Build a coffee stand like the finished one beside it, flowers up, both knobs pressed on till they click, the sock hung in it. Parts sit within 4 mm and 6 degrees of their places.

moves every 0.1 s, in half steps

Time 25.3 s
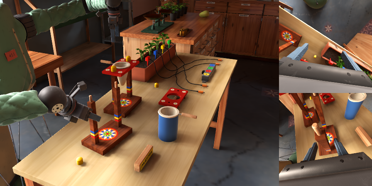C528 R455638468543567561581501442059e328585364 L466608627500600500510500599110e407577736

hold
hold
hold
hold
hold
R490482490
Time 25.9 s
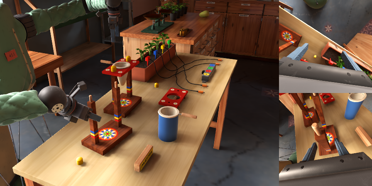C528 R455638468543567560581500442058e328584364 L466608627500600500510500599110e407577736

R478464476
R470442464
R470424464
R488416486
R510416512
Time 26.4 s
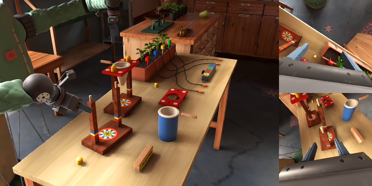C528 R449624460543567560581500442058e317589364 L466607627500600500510500599110e407577736

R533422543
R549428568
R560440582498500500500e619424507
R566450587498500500500e631414519
R573458588496498501500e639408529
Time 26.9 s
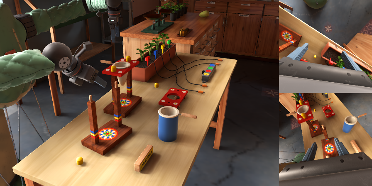C528 R464605478542568560581500442058e342572365 L466608627500600500510500599110e407577735

R580472586493496505500
R587488579491496506500
R593502572489496506500
R598514564489496504500e638446568
R598526556489496504540e628458570
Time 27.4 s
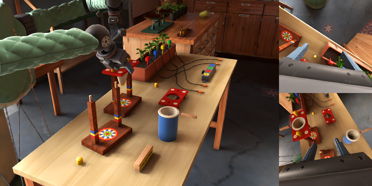C528 R489603499536576555584500445058e379552380 L466608627500600500510500599110e407577735

R599536546489494506540e625476573
R600544542487494506540
R598552544487496506533
R595554548489496506500
R588556554489496506500e612514591
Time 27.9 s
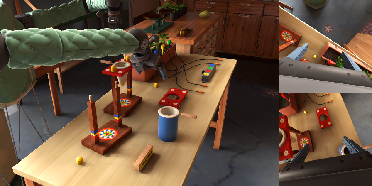C528 R514615511529583548586500449110e410549400 L466608627500600500510500599110e407577736

R580560561489496506500e608514599
R569558567489496504500e600518601
R561560576489494504500
R550560582489494504500
R542562585489496506500
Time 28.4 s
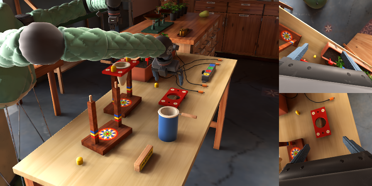C528 R535634533520590539589500455110e435553427 L466608627500600500510500599110e407577736

R534564592489496504500
R528562594491498503500e569538614
R526566594e561544611
R525568586498500500500
R519570566
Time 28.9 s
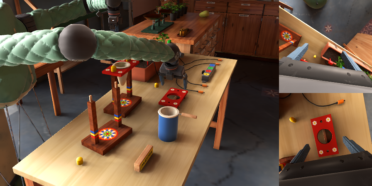C528 R544653560516593534590500457110e451562455 L466608627500600500510500599110e407577736

R513560543
R504548521
R499534506
R498514500
R496502497
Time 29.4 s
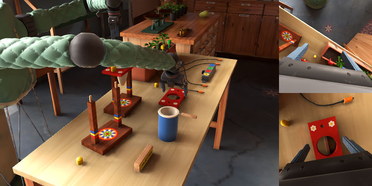C528 R546665566516593533590500457110e454569461 L466608627500600500510500599110e407576735

hold
hold
hold
hold
R497496495
hold
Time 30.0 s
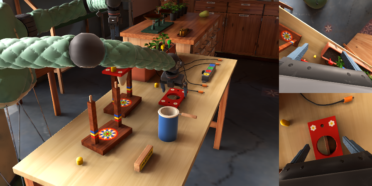C528 R546665566516593534590500457110e454569461 L466608627500600500510500599110e407577736

R497496495
hold
hold
R498506500
R498518500
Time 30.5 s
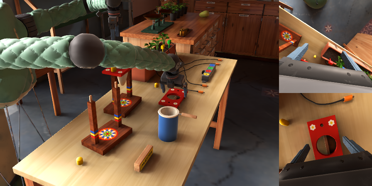C528 R546667566516593534590500457110e454570461 L466608627500600500510500599110e407577736

R498528500
R498530500
R498524498
R496514497
R496504497
